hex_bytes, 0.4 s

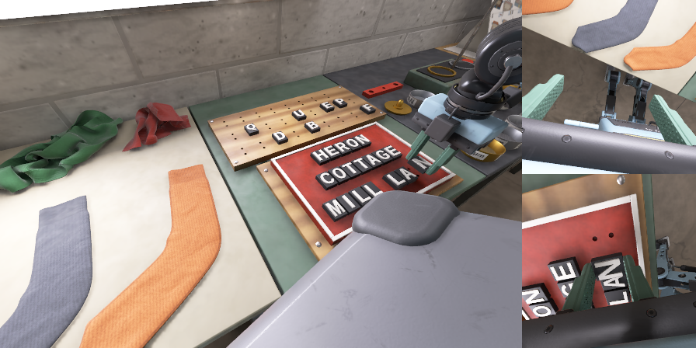R 338 308 313, 0 100 1, 45 0 -89, 37. L -303 37 -31, 0 100 0, 79 0 61, 110. Base. Head -38 48. Camera 1171, 0 74 67, 100 0 0

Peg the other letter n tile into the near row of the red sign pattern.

80E7FC8438018007E4C19800800800800800800000800800800800800
